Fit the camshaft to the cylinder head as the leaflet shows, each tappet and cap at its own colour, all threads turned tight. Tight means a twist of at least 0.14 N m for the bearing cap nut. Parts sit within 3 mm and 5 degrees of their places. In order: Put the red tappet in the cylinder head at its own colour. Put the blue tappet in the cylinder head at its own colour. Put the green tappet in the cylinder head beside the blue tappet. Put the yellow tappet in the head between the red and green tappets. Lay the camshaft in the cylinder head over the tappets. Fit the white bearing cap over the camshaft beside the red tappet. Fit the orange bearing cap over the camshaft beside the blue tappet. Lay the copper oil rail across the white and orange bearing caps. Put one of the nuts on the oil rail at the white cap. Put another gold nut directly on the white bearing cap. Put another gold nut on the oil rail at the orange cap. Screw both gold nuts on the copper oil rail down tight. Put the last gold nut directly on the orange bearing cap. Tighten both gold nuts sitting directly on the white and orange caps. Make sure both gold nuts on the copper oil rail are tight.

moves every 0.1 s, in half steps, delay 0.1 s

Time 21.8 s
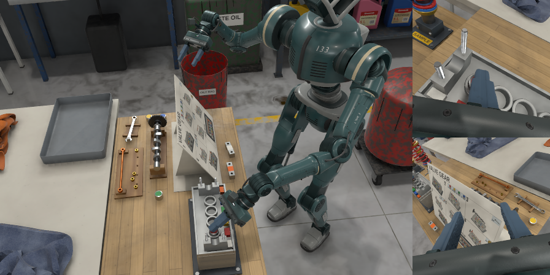C543 R468731610452550428417500555060e526758691 L493781442426557464456501590000e599750498

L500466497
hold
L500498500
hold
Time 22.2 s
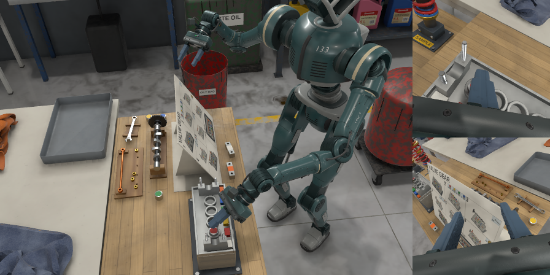C543 R468731610452550428417500555060e526758691 L493776442427558464456501590000e600749497

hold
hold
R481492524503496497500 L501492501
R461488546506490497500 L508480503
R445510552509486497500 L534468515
